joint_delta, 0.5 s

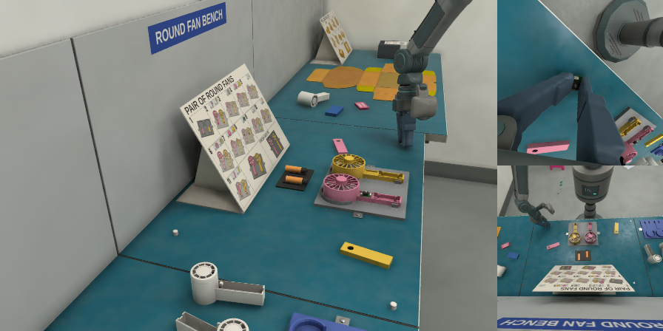R joints 38 63 84 8 48 -75, 486 -330 21, -13 23 -97, -49 83 26, 13. Torso joints 256. Base. Camera 323 978 594, 43 -77 -46, -88 -47 -3

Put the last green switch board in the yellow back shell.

R477458545519498534497 B500500500
